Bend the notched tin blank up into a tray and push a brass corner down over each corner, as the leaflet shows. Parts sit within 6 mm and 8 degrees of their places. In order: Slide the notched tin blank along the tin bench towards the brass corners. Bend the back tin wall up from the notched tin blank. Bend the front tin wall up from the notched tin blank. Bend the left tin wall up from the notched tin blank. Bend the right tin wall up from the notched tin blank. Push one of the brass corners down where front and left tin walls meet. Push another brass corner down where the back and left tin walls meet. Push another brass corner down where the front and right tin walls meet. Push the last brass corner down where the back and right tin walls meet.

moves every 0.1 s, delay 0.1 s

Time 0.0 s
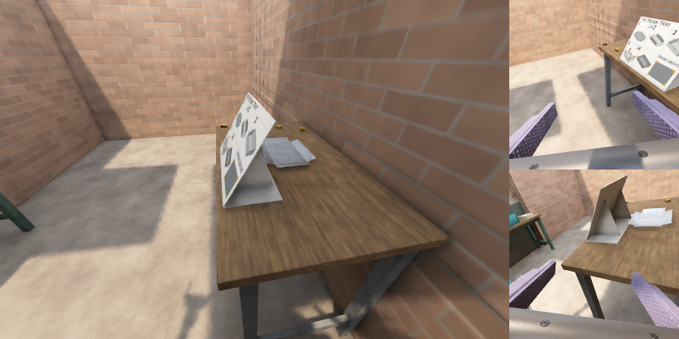C533 R569551267435536568576535554128e609592183 L382530286513542590599496488128e375572200

hold
R505491493
R513477482
R512477483
R505489492
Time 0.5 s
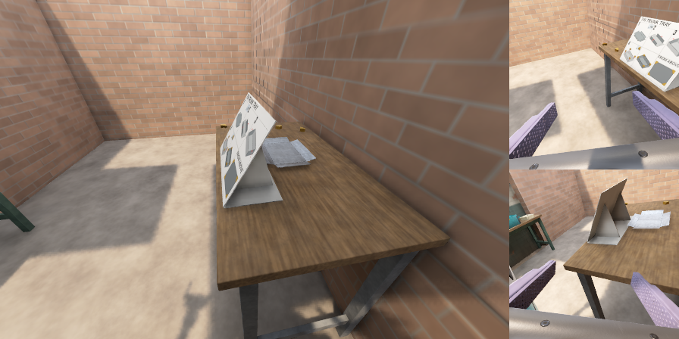C533 R572545262436536568576535554128e612589184 L382530286513542590599496488128e375572200

hold
hold
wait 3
R500496500e500496499 L500496500e500496500
R500490500e500489499 L500489500e500489500
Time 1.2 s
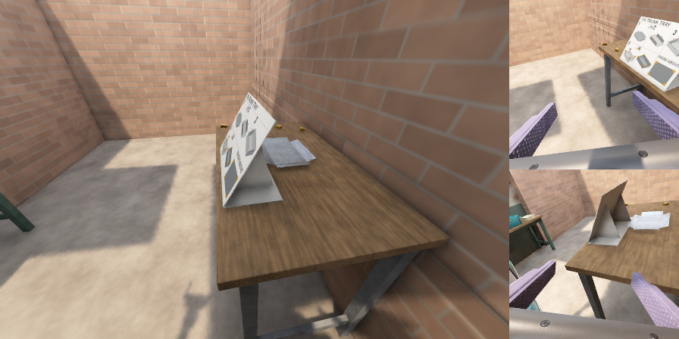C533 R573543261435536568576535554128e614588185 L382530286513542590599496488128e375572200

R500483500e500483500 L500483500e500483500
R500478500e501478501 L500478500e499478501
R500474500e504475501 L500474500e497474501
R500476500e503477501 L500476500e498477501
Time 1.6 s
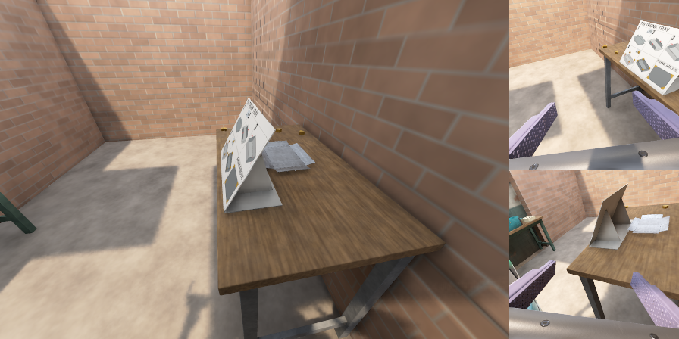C533 R573543261435536568576535554128e614587185 L382529286513542590599496488128e375572200

R500480500e500480500 L500480500e500480500
R500481500e499481500 L500481500e501481499
R500480500e500480500 L500480500e500480500
R500480500e500480500 L500480500e500480500
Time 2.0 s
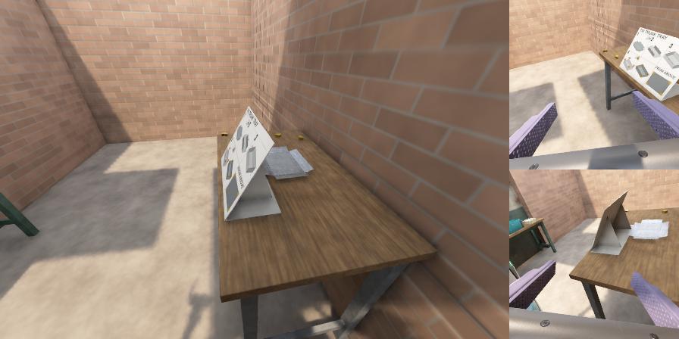C533 R573542261435536568576535554128e615586185 L382528286513542590599496488128e374571200

R500481500e499481500 L500481500e501481500
R500480500e499480500 L500480500e501481500
R500479500e500479500 L500479500e500479500
R500480500e500480500 L500480500e500480500
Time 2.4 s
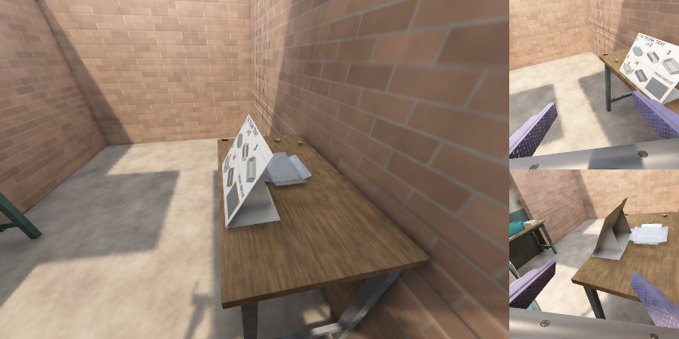C533 R573542261435536568576535554128e615586185 L382528286513542590599496488128e374571200

R500484500e497484499 L500484500e502484499
R500490500e494489498 L500490500e504490498
hold
L500500500
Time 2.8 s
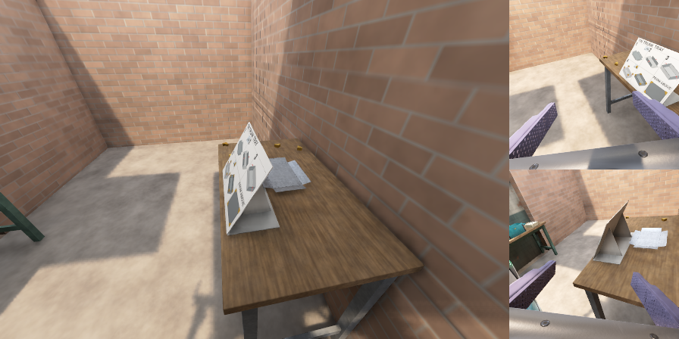C533 R573543261435536568576535555128e614588185 L382530286513542590599496488128e375572200

hold
hold
L500499500
hold
B500500504
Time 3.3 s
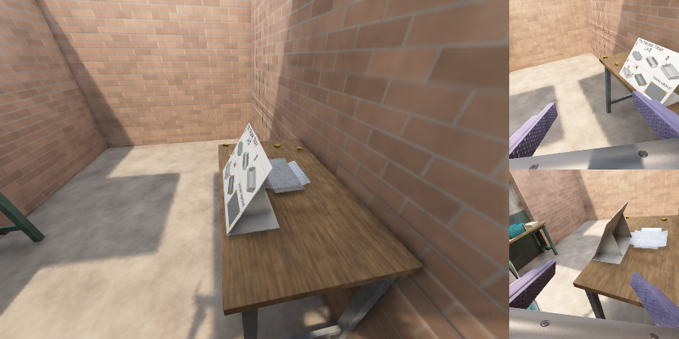C533 R573543261435536568576535554128e613588185 L382530286513542590599496488128e375573200

B500500510
B500500517
B499500522
R499500500 B499500528
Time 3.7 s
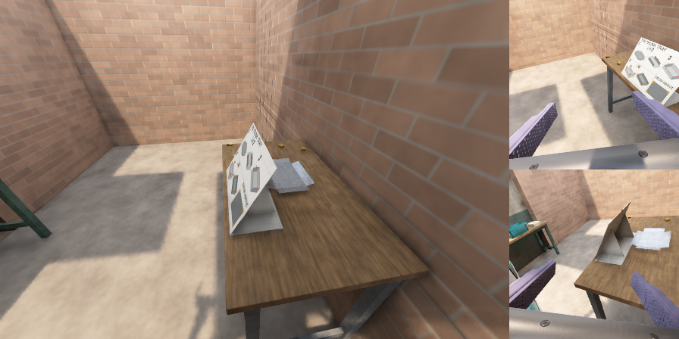C533 R573543261435536568576535554128e613588185 L382530286513542590599496488128e375573200

R499500500 L499500499 B499500534
B500500540
B500500545
B499500550
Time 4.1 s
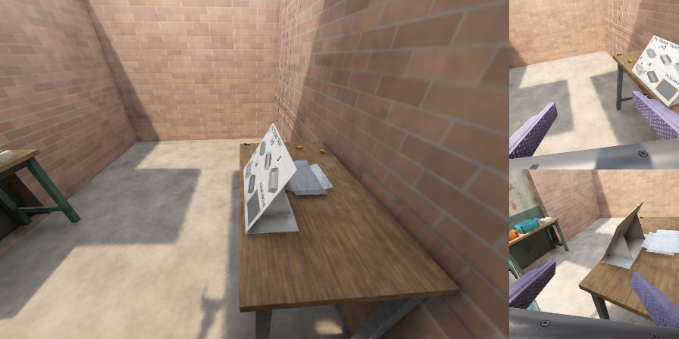C533 R573543261435536568576535554128e613588185 L382530286513542590599496488128e375573200

B499500554
L500500499 B499500559
R500500501 B499500563
B499500567
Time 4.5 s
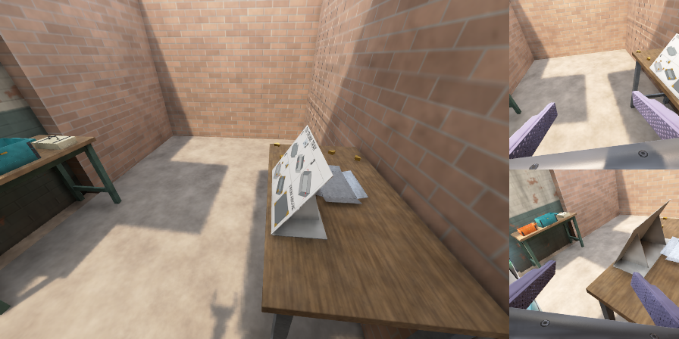C533 R573543261435536567576535555128e614588185 L382530286513542590599496488128e375573200

B498500571
B498500574
B499500576
B499500578
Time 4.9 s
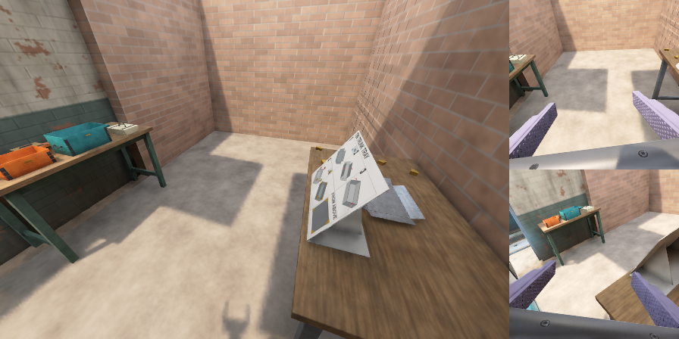C533 R573543261435536567576535555128e614588185 L382530286513542590599496488128e375573200

L500500500 B499500580
B498500581
B498500582
B498500583
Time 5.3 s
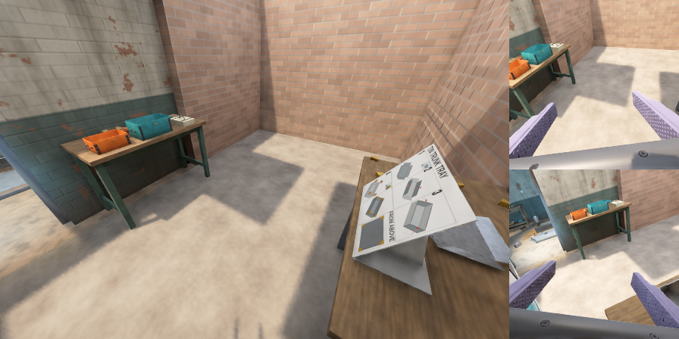C533 R573543261435536567576535555128e614588185 L382530286513542590599496488128e375573200

B499499583
B499499582
B499500580
B498500579
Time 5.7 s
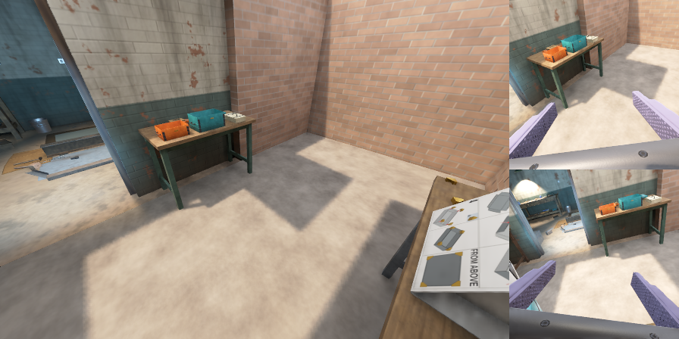C533 R573543261435536567576535555128e614588185 L382530286513542590599496488128e375573200

B498500578
B499500575
B499500572
L500500501 B499500569
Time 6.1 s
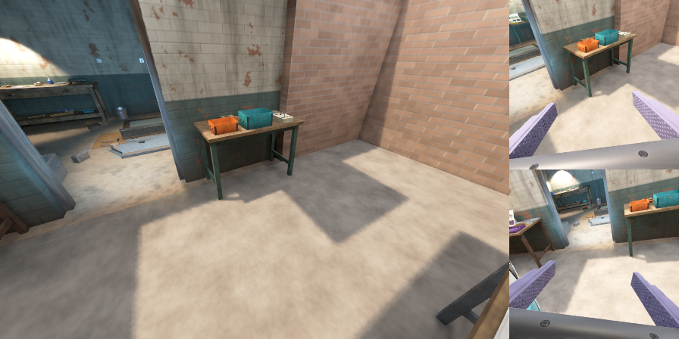C532 R573543261435536567576535555128e614588185 L382530286513542590599496488128e375573200

B499500566
B499500562
B499500557
B499500553
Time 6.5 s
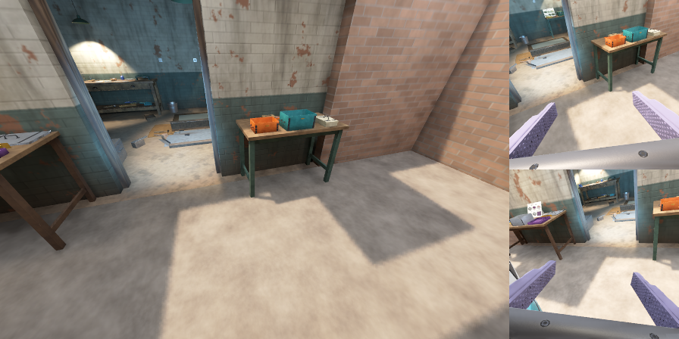C533 R573543261435536567576535555128e614588185 L382530286513542590599496488128e375573200

B499500548
B499500543
L501500501 B499500537
B499500531
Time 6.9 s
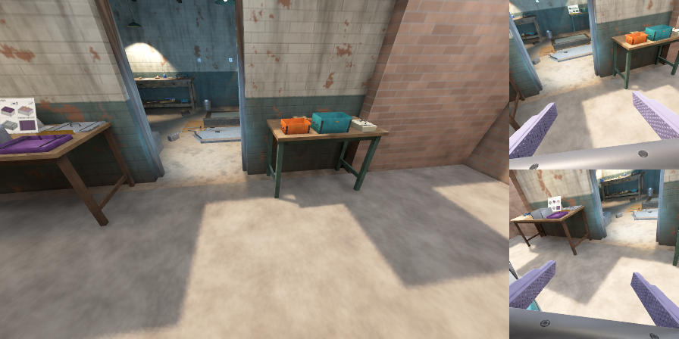C533 R573543261435536567576535555128e614588185 L382530286513542590599496488128e375573200

B500500526
R501500499 B500500520
B500500514
L500500501 B500500508
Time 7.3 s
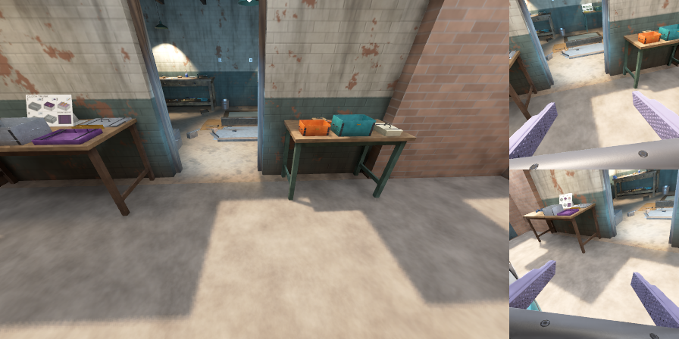C533 R573543261435536567576535554128e614588185 L382530286513542590599496488128e375573200

hold
hold
hold
hold
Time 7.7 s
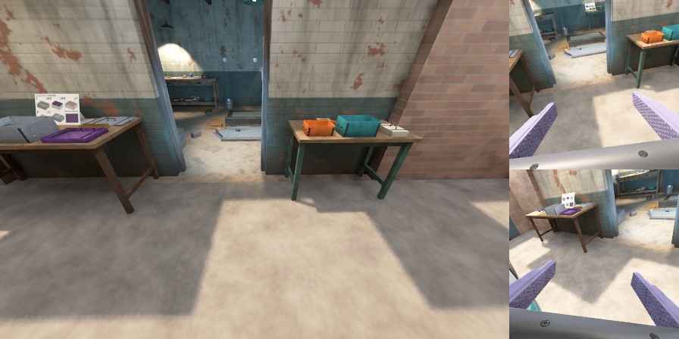C533 R573543261435536568576535554128e613588185 L382530286513542590599496488128e375573200

B501500499
B503500496
B507500491
B512500486
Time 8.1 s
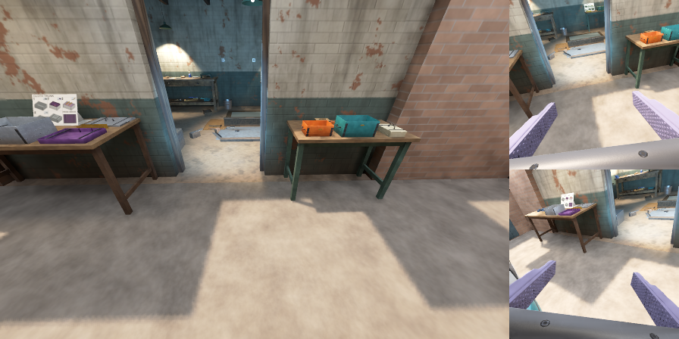C532 R573543261435536568576535554128e614588185 L382530286513542590599496488128e375573199

B517500480
B521499475
L501500501 B525499470
R501500500 L501500501 B529499465
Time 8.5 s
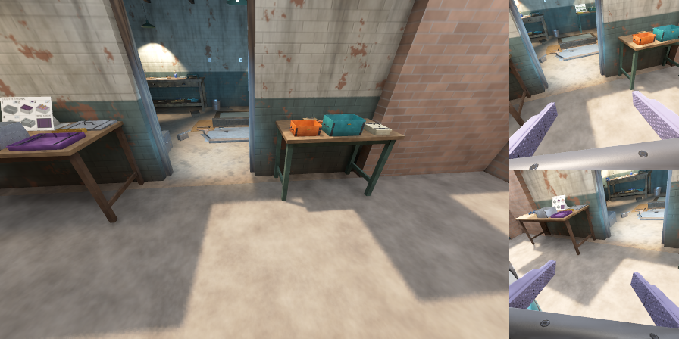C533 R573543261436536568576535554128e614588185 L382530286513542590599496488128e375573197

B533499460
B537499455
B541498450
L501500501 B544498446
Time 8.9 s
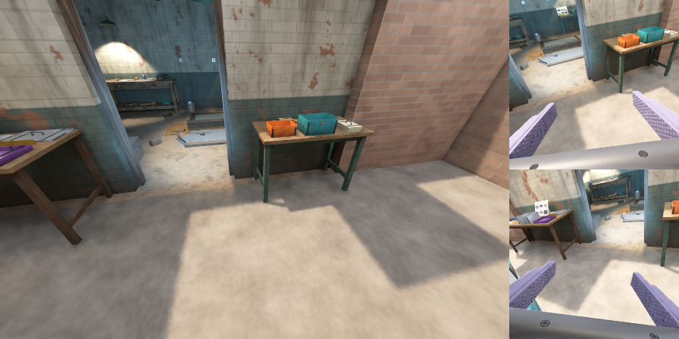C532 R573543261436536568576535554128e614588185 L382530287513542590599496488128e375573195

B547497443
B550497439
B553497435
B556497432
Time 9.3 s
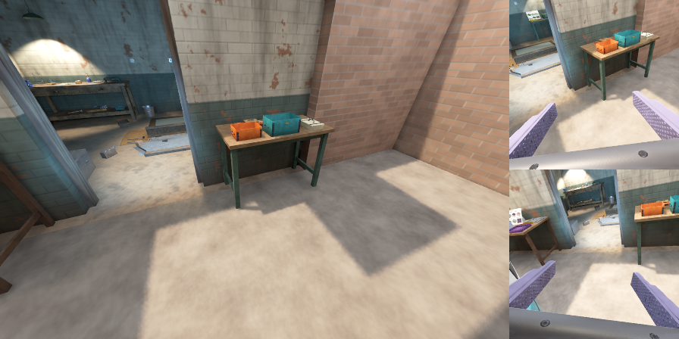C532 R573543261436536568576535554128e614588185 L382530287513542590599496488128e375572194

B558496429
R501501500 B560496427
B562495424
B564495422
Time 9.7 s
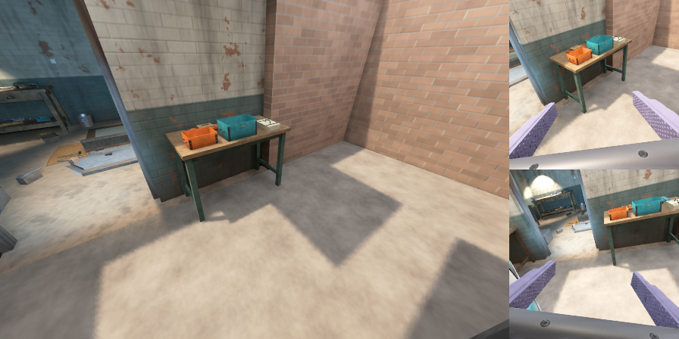C533 R573543261436536568576535554128e614588185 L382530287513542590599496488128e375572193

R500500500 L501500501 B566495420
B567495419
B567495418
B568495417
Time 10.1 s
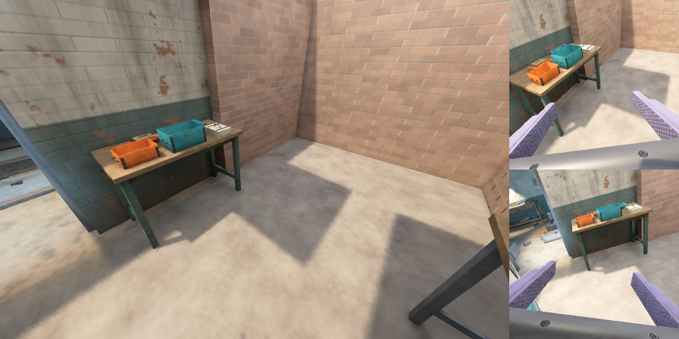C533 R573543261436536568576535554128e614588185 L382530287513542590599496488128e375572192

B568495416
B568495416
B568495417
B568495418
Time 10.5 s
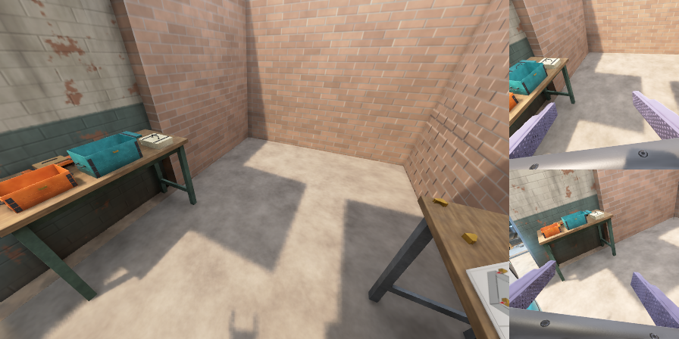C533 R573543261436536568576535554128e614588185 L382530287513542590599496488128e375572192

B567495418
B566495420
B565495422
B563495423
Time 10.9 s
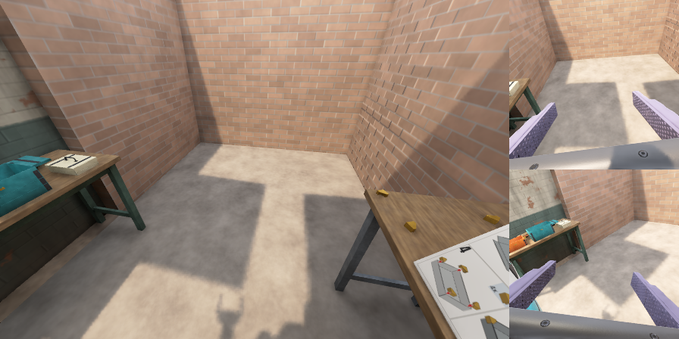C533 R573543261436536568576535554128e614588185 L382530287513542590599496488128e375572193

B560496425
B558496429
B556496432
B554497434
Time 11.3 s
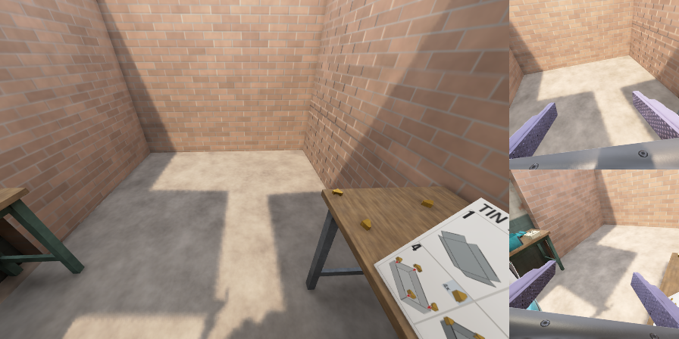C533 R573543261436536568576535554128e614588185 L382530287513542590599496488128e375572194

L500499499 B551497438
B548497442
B544498446
B541499450
